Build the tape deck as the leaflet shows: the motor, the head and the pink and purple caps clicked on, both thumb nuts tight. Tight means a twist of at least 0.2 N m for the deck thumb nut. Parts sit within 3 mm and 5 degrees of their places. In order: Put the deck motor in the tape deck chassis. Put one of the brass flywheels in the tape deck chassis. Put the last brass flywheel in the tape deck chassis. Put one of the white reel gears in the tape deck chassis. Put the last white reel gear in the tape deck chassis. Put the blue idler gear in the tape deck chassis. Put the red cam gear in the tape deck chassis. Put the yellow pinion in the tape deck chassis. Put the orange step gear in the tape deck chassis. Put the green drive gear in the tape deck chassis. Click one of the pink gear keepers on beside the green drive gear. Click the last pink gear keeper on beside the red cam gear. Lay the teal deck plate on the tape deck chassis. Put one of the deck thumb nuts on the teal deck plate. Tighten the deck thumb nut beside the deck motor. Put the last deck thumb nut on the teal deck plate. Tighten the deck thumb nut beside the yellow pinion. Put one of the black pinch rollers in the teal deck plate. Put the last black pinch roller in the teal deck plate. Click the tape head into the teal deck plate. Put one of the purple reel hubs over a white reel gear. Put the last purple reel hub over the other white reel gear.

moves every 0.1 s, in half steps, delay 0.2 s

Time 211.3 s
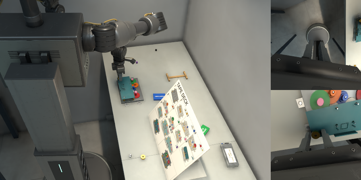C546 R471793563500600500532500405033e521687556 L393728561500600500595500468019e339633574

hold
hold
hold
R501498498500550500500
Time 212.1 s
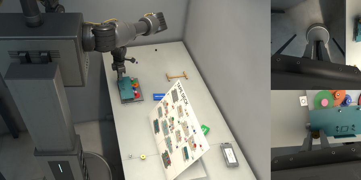C546 R471793563500600500510500400022e521689555 L393728561500600500595500468019e339633574

R501498498500624500500
R501498498500624500500
R501498498500622500500
R500498500500624500500
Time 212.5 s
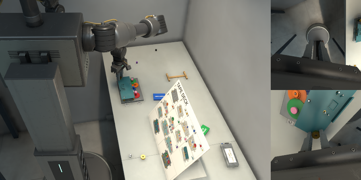C546 R471793563500600500436500423022e522690554 L393728561500600500595500468019e339633574

R500498500502624501500e506506492
R500498500502624501500
R503498499500624500500
R503498499500624500500
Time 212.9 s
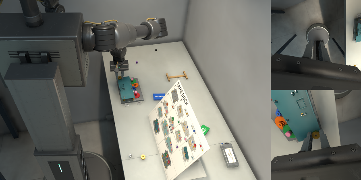C546 R471793563500600500401500513022e523694552 L393728561500600500595500468019e339633574

R503498499500622500500
R503498499500624500500e503506495
R503498499500626500500
R503498499500624500500
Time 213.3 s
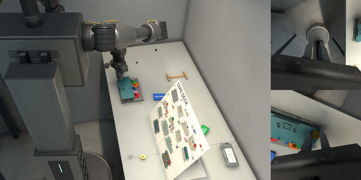C546 R471793563500600500448500585022e524696550 L393728561500600500595500468019e339633574

R503498499500624500500
R504498497500626500500e503506493
R504498497500624500500
R504498497500626500500
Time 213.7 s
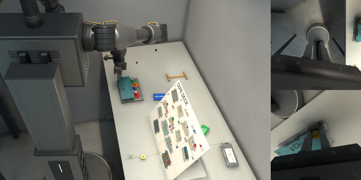C546 R470793563500600500523500597022e524698548 L393728561500600500595500468019e339633574

R502498496500628500500
R500498500500628500500
R499498502500618500500e499506497
R501500503500574500500
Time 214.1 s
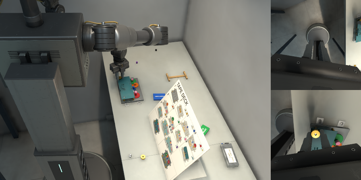C546 R471793562500600500590500543024e525700546 L393728561500600500595500468019e339633574

R501500503500532500500
hold
hold
R502500501500524500500
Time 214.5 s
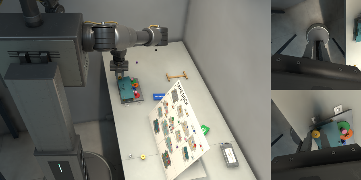C546 R471793563500600500600500500024e525701546 L393728561500600500595500468019e339633574

R502500501500544500500
R503500499500536500500
hold
hold
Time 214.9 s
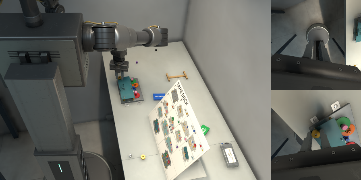C546 R471793563500600500598500480024e525702545 L393728561500600500595500468019e339633574

R502500501501500498510
hold
hold
hold
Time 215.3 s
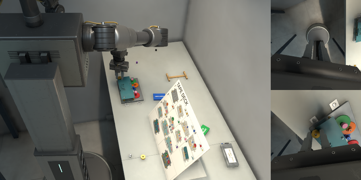C546 R471793563500600500598500479033e525702545 L393728561500600500595500468019e339633574

hold
hold
hold
hold
hold
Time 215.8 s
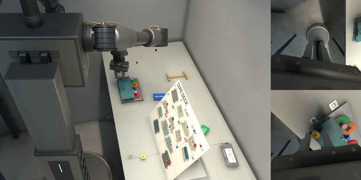C546 R471793563500600500598500479034e525702545 L393728561500600500595500468019e339633574

hold
R498474499500498500500e505480509
R498452499500492500503e506456520
R500454500500464500500e505450522
R501476498498434499500e500458522
R501496498498424499500e498478514
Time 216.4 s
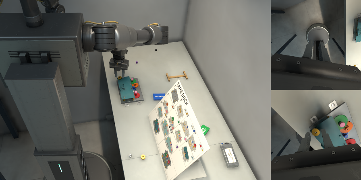C546 R471788563500600501598500481034e525698547 L393728561500600500595500468019e339633574

R500510500500432500500
R500512500500452500500
R500506500500470500500
R498502499
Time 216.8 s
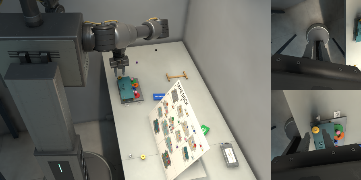C546 R471786563500600500596500529037e525693550 L393728561500600500595500468019e339633574

R498500499500496500500
hold
hold
hold
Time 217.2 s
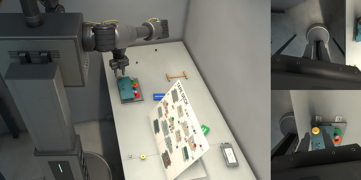C546 R471787563500600500591500542037e525693550 L393728561500600500595500468019e339633574

B498500493
B493500480
R501500498 B487500463
B481501448
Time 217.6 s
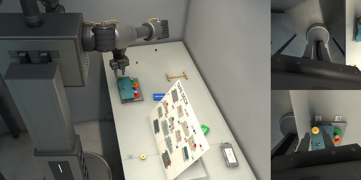C546 R472787562500600500591500541037e525693549 L394728561500600500594500467019e339633574

R504498491 L506496492 B477501436
B474502427
L502498496 B473502420
R500500500 B471503417
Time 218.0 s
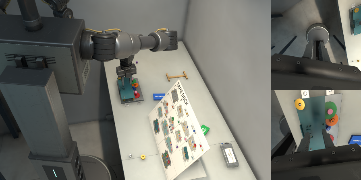C546 R484787542500600500596500528037e534693526 L407728552500600500589500454019e352633573

B471503419
L498500499 B473503424
B475502431
B478502442
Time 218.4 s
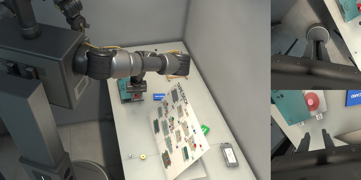C546 R499787504500600500600500503037e543693471 L426728533500600500575500433019e382633566

B483502455
B489501469
R497500505 L497502505 B494501486
R498500508 L497502507
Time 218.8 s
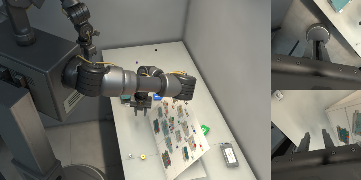C546 R502787481500600501599500489037e542693443 L435728520500600500564500424019e395633560

hold
L498500504
hold
hold
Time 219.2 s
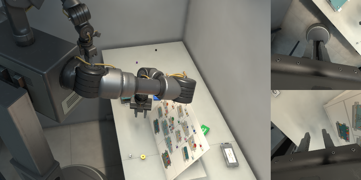C546 R502787481500600500599500488037e541693442 L434728521500600500564500423019e395633560

hold
hold
hold
hold
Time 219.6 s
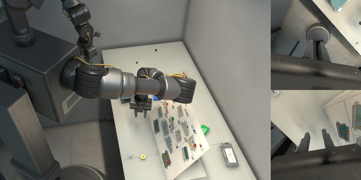C546 R502787481500600500599500488037e541693442 L435728520500600500564500423019e395633560

hold
R501502479500480500500
R501504456500458500500
R503506433500434500500
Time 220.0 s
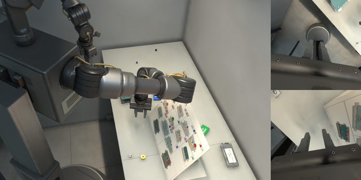C546 R502787481500600500599500490037e541693442 L434728520500600500564500423019e395633560

R504508418500418500500
R504510409500412500500
R505510407500408500500
R505510407500406500500e505482416
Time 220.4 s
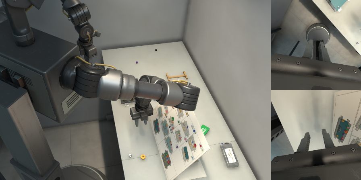C546 R503788467500600500592500539037e543692431 L435728520500600500564500423019e395633560

R503508406500406500500
R504508409500408500500
R503510406500406500500
R503508415500414500500
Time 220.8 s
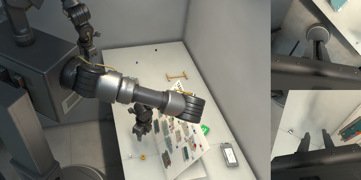C546 R504790447500600500548500588037e544689414 L435728520500600500564500423019e395633560

R505506425500424500500
R502504450500446500500
R501502470500468500500
R500500487500484500500
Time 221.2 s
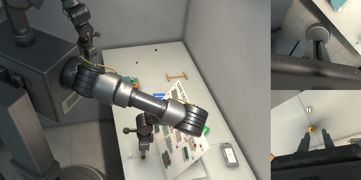C546 R504792429500600500488500599037e542684394 L435728520500600500564500423019e395633560

hold
hold
hold
R501518503
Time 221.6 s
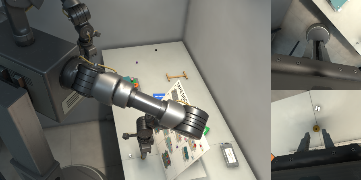C546 R504792427500600500481500598037e542683392 L435728520500600500564500423019e395633560

R501536503
R501542503
R500540500
R499530502
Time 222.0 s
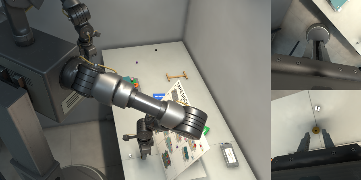C546 R505798427500600500482500598037e541686394 L435728520500600500564500423019e395633560

R500518500
R500508500
hold
hold
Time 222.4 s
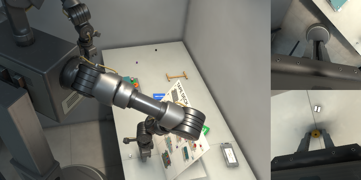C546 R505803428500600500482500598037e541689396 L435728520500600500564500423019e395633560

R500498500500500500463
hold
hold
hold
hold
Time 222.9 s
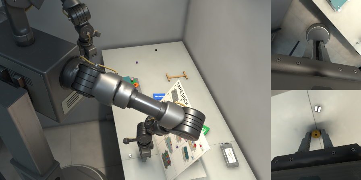C546 R505803428500600500482500598023e541689396 L435728520500600500564500423019e395633560

hold
hold
hold
R499472502
R497444507500496500500
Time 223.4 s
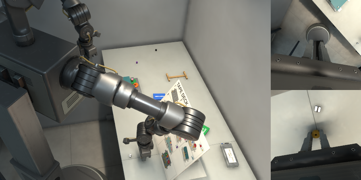C546 R505803428500600500482500598022e541689396 L435728520500600500564500423019e395633560

R489434537500472500500e512478521
R478440569500444500500e519498562
R474464596498424499500
R470486612499414497500
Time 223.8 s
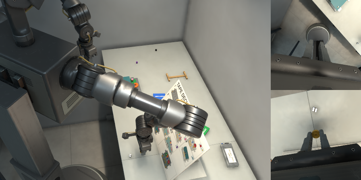C546 R503792432500600501468499595022e542685396 L434728520500600500564500423019e395633560

R469498620498408499500
R467498620498406499500
R466498617500406500500e482518640
R465496614500408500500e474508632
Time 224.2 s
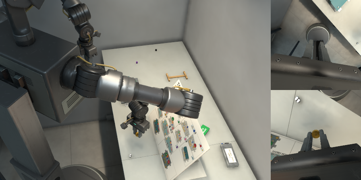C546 R497789456500600500419500558022e544692421 L435728521500600500564500423019e395633560

R467496615500408500500e470502623
R466498617500410500500e462500615
R467498615500410500500e458496606
R466498617500408500500e453492602
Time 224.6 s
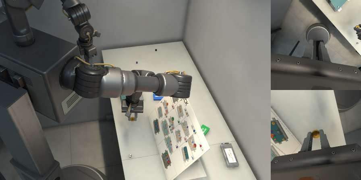C546 R490788483500600500401500486022e537694455 L435728520500600500564500423019e395633560

R468498618502406501500e449488597
R468496613502408501500
R470496603503416499500
R474496592501426498500
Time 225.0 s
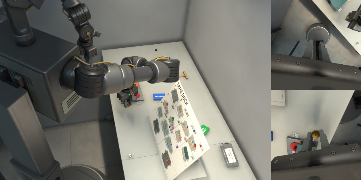C546 R483788507500600500431500427022e527692475 L435728520500600500564500423019e395633560

R481498566500446500500
R490498540500468500500
R495500515502486501500
hold
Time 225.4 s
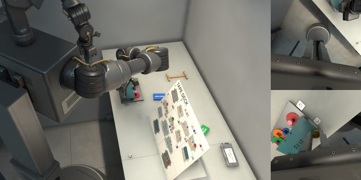C546 R479788522500600500465500406022e518689487 L434728521500600500564500423019e395633560

hold
R500500500500500500500
hold
hold
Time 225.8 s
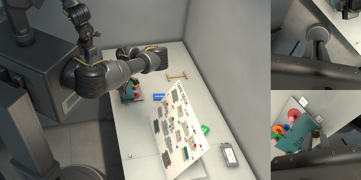C546 R479788523500600501467500406022e518689487 L435728520500600500564500423019e395633560

R500502500
R501506498
R501510498
R499512497
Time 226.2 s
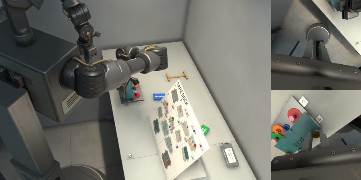C546 R479788523500600500467500406022e518690487 L434728520500600500564500423019e395633560

R498510499
R500508500
R500508500
R500506500
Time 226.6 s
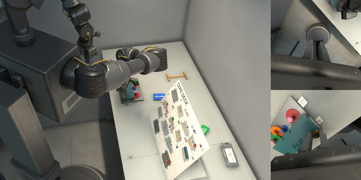C546 R479790523500600500467500406022e517691487 L435728520500600500564500423019e395633560

hold
R500500500
hold
hold
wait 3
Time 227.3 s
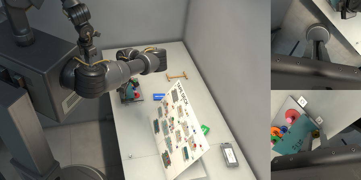C546 R479791523500600500467500406022e517692487 L435728520500600500564500423019e395633560

R499500497
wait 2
R500502500500548500500
R500504500500596500500
R501502498500618500500
R501502498500622500500
R501502498500620500500
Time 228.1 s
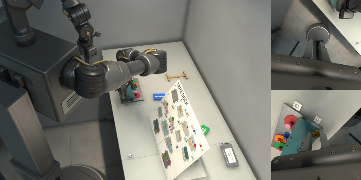C546 R479792523500600500431500428022e517696485 L435728520500600500564500423019e395633560

R501502498500618500500e500508496
R501502498500620500500
R501502498500622500500e499498502
R501502498500622500500
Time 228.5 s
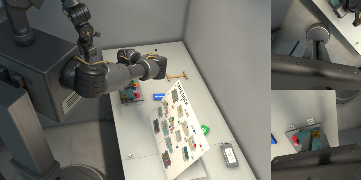C546 R479792523500600500400500495022e517699483 L435728521500600500564500423019e395633560

R501502498500622500500e502496501
R501502498502620501500
R501502498502618501500e502496501
R501502498500620500500
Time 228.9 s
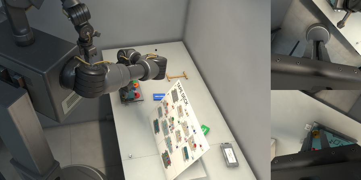C546 R479792523500600500433500574022e517699483 L434728520500600500564500423019e395633560

R501502498500620500500e499496502
R501502498500620500500e500498500
R501502498500620500500e501494503
R501502498500620500500e501504498
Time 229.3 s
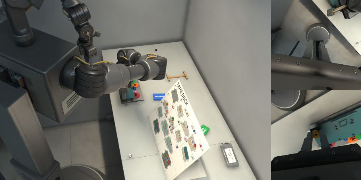C546 R479792523500600500524500597022e517698483 L434728520500600500564500423019e395633560

R501502498500620500500e500500500
R501502498500622500500e502502496
R501502498500620500500e500500500
R501502498500620500500
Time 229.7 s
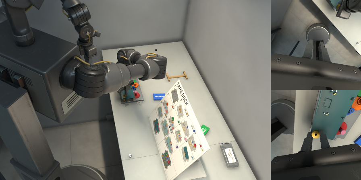C546 R479792523500600500584500554022e517699483 L434728521500600500564500423019e395633560

R501502498500614500500e500516491
R501502498500572500500
R501502498500526500511
hold
